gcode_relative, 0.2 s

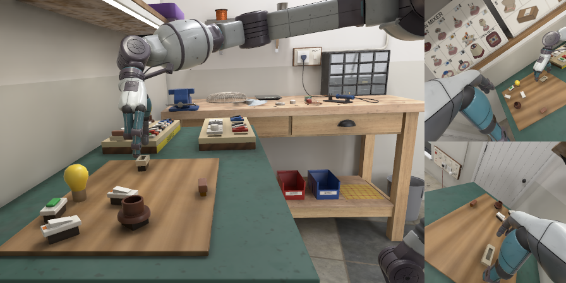R 826 27 76, 0 0 -100, -10 99 0, 61, tips 21 3 153, 21 113 154, 9 54 93. L 610 330 412, 0 0 -100, -100 0 0, 119, tips 22 14 152, 30 -130 154, 6 -130 154. Base. Camera 586 748 261, 8 -97 -24, -100 -7 -4

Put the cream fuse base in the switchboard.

T1 G91 G1 X-0.1 Y-2.4 Z-13.1 A0.0 B0.0 C-0.3 S54.1
T1 M100 (thumb) -0.2 4.9 0.0
T1 M100 (index) 0.1 -7.3 -0.1
